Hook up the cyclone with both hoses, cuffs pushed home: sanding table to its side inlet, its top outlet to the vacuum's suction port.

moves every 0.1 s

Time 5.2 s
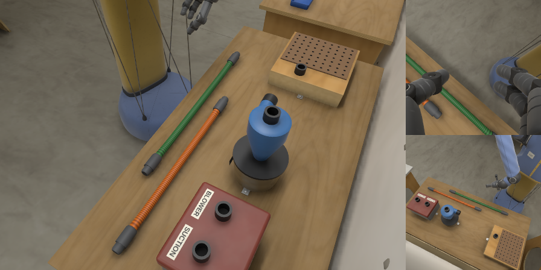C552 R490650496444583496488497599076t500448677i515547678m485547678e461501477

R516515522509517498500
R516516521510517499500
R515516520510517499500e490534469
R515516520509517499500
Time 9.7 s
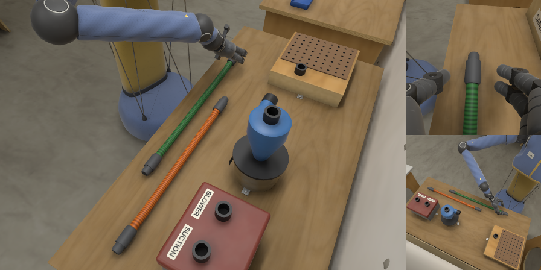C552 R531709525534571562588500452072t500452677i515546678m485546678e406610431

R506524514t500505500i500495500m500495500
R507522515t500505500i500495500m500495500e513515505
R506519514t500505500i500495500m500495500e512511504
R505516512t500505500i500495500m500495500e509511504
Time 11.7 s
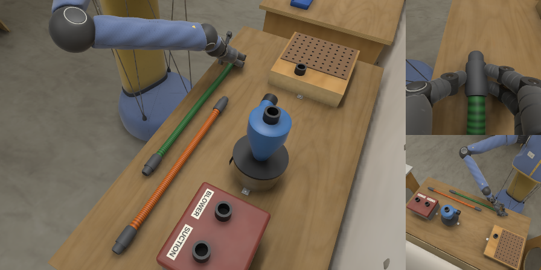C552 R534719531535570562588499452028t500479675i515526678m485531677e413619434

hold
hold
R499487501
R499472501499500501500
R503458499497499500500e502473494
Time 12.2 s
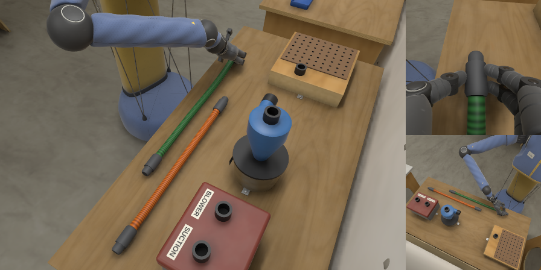C552 R534714531534571562588500452027t500479675i515526678m485531677e412616433

R508453497494497499500t500527487i500473489m500480494e509465494
R514461496489494498500t500530485i500470488m500477493e522463497
R519473494484493498500
R522482493482492498500
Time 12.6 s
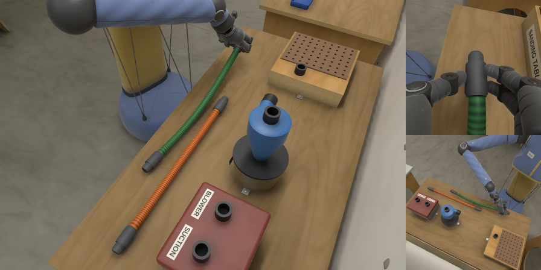C552 R540698528533579553591490459027t500479675i515526678m485531677e421601432

R522484492482492497500
R521484492482492497500
R520484492482492497500
R520484493482492497500
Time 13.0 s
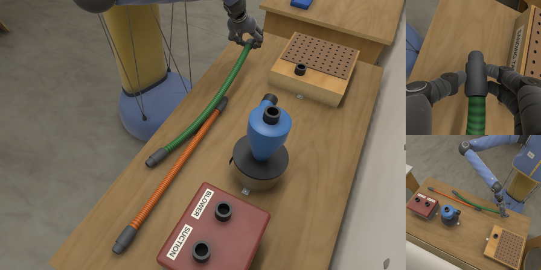C552 R549692524531588535594477474027t500478675i515526678m485531677e436587435

R520484493481492497500e538464514
R520484493481492497500e536464515
R521484493482492497500e535469517
R520486492482492498500e532471517
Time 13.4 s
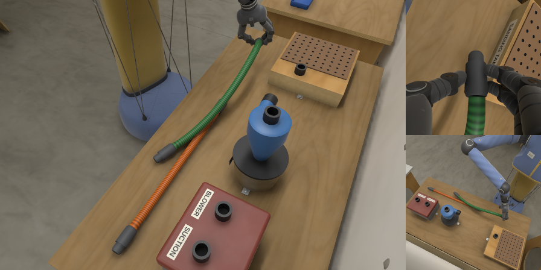C552 R558686519532593514595468493027t500478675i515526678m485531677e451573441

R520484492481492497500e532470519
R520485493481492497500e531473520
R520485493482492497500e529473521
R520485493482492497500
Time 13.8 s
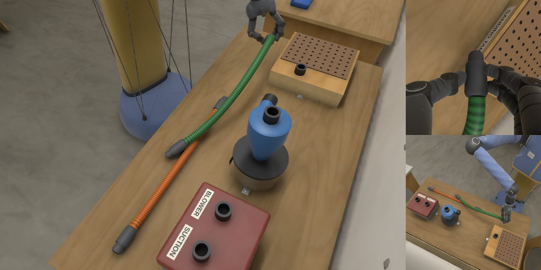C552 R567680515536593494593465514027t500478675i515526678m485531677e464560449

R520485493481492497500
R521485492481492497500
R523487491482492497500
R529489484482492496500e524487522
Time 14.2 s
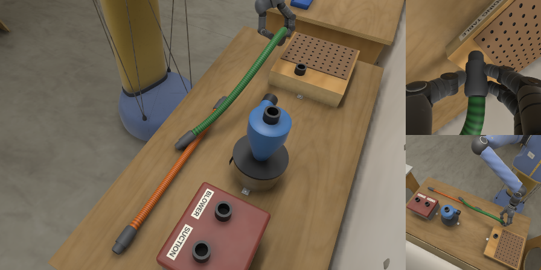C552 R576673510542587475588467534027t500478675i515526678m485531677e475551459

R535493478482493497500e524492521
R540497473483493498500e524498520
R540504473483494499500e526504521
R530513484484496503500e534509529
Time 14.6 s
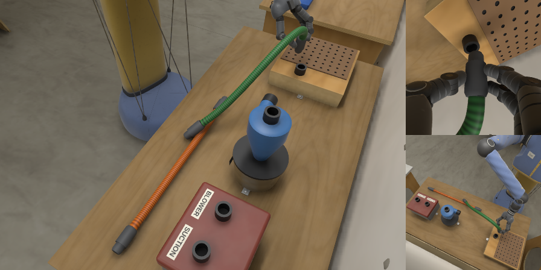C552 R593673498548577459583475550027t500478675i515526678m485531677e486549468

R518519497484498507500e541513537
R510519504486499507500e539512538
R505515506489500506500
R501508504
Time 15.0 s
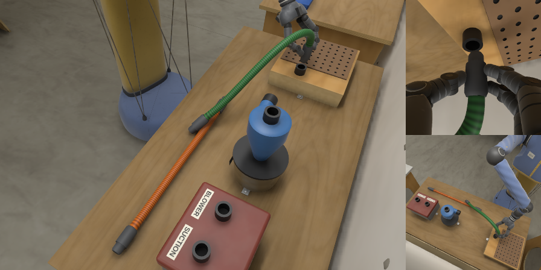C552 R598680497543573447583492555027t500478675i515526678m485531677e500553482

hold
R499499501499500501500
hold
hold
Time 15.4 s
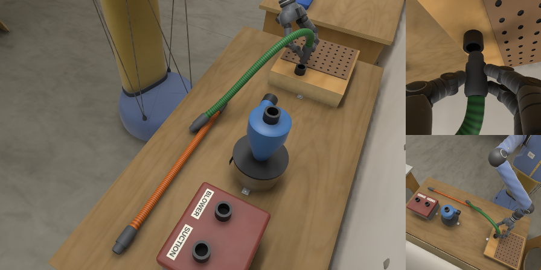C552 R599681497541572445583495555027t500478675i515526678m485531677e502553484

hold
Rt500530486i500470487
R499499501
hold
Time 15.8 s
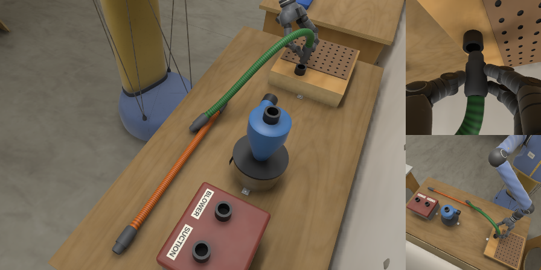C552 R599681497541572444583495555027t500478676i515526678m485530677e502554484

R499503499498500501500
R498507497
R499509498498500501500
R499507500499500501500
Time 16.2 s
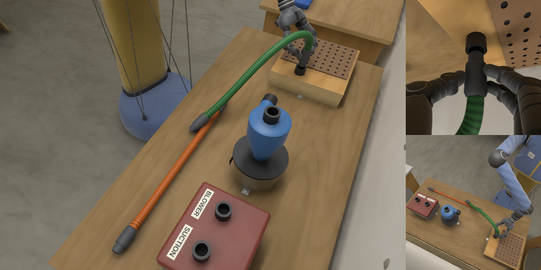C552 R598684496541572443583497555027t500478676i515525678m485530677e503556484

R499506501
R499506501
R500507501
R500507501
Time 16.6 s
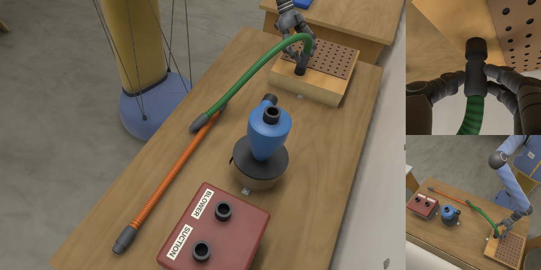C552 R598687496540572443583497555027t500478676i515525678m485530677e504558484

hold
hold
hold
R500504501
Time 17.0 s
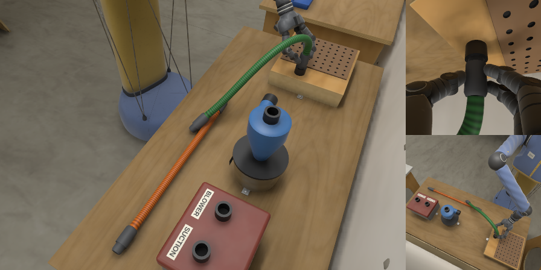C552 R598689496540572443583497555027t500478676i515525678m485530677e504559484

R500509501
R500511500e503508502
R501510499
R501514498
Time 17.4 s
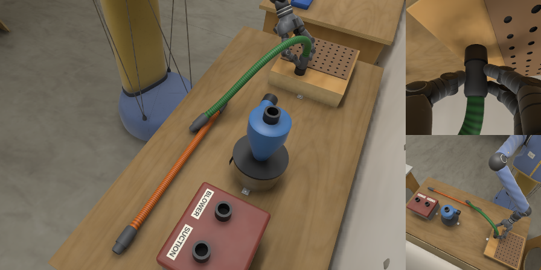C552 R598691496541571443583497555027t500478676i515525677m485530677e505561485

R502517497t500532484i500473490m500477493
R502518496
R502519496
hold
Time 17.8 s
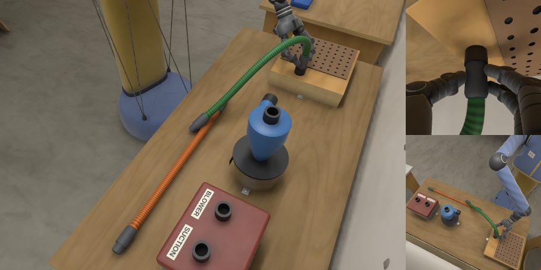C552 R598692496541571443583497556027t500479675i515526677m485531677e505563485

hold
R502512498
R501505499
R500501500
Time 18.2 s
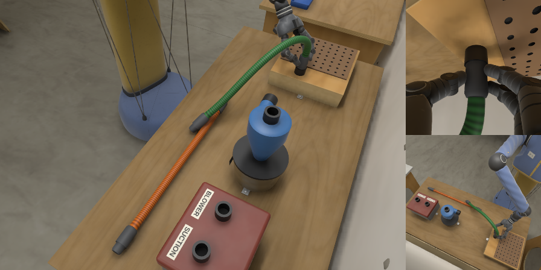C552 R598692496541571443583497556027t500479675i515526677m485531677e504562484

R499497501
R500496501
Re501498502
hold
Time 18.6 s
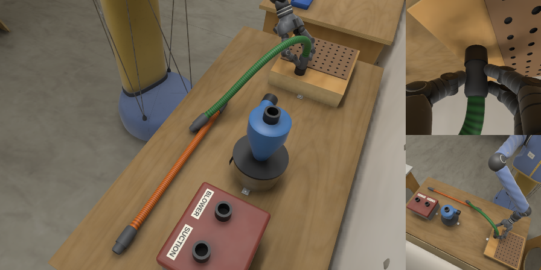C552 R598692496540572443583497556027t500479675i515526677m485531677e504561485

hold
R500498500t500524489i500479493m500482495
R500499500t500508497i500493498m500494499
Rt500499500i500501500m500501500
R500500500t500498500i500502500m500502500
Rt500497500i500503500m500503500
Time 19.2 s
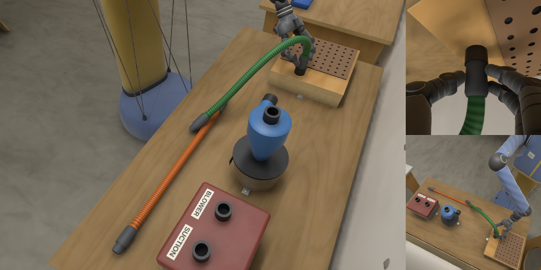C552 R598692496540572443583497556032t500476675i515528677m485533677e505561485

Rt500496500i500504500m500503500
Rt500482500i500513500m500513500
Rt500476501i500523500m500519501
Ri500518500m500515501
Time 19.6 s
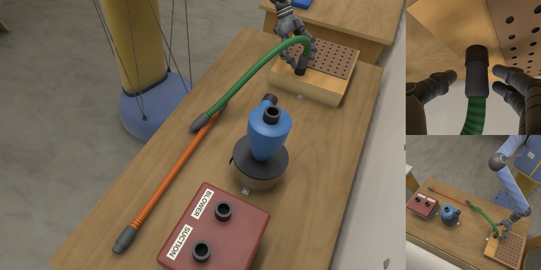C552 R598692496540572443583498555066t500457676i515544678m485547678e505561485

Rt500489501i500509500m500506500
R496495507m500499500
R491490514t500498500
R487486518
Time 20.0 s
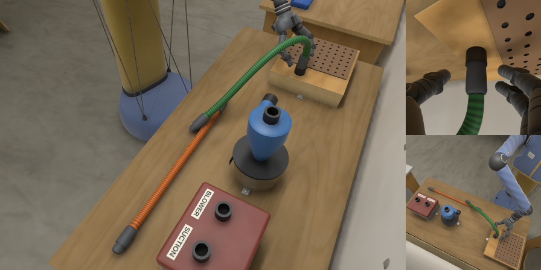C552 R596689499540572443583497556076t500450677i515549678m485549678e505560485

R486485520e502491505
R481487519500498503500e500487504
R474488517499494507500
R466491507499491511500
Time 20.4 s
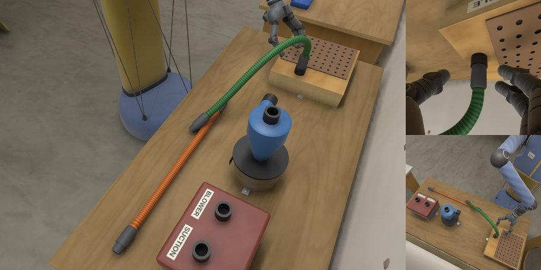C552 R586684507539574445579503561077t500450676i515549678m485549678e504554486

R458497496501490514500
R454502486502490515500e472489471
R453504479502491515500
R454506477502491513500
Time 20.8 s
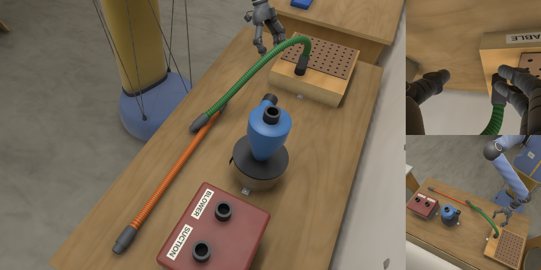C552 R566685500531582452567517572077t500450676i515549678m485549678e493548476

R455507475502491512500e464498466
R456507473501491512500e463496468
R457506472501490511500e461497469
R457506471501490510500e458497469
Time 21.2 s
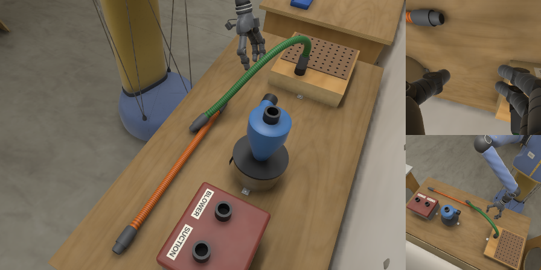C552 R549689490524587456554525580077t500450676i515549678m485549678e477546462

R458506471500490509500e459500471
R459506471500490508500e457501472
R458505470500490507500e453499473
R458504470499490506500e451500474
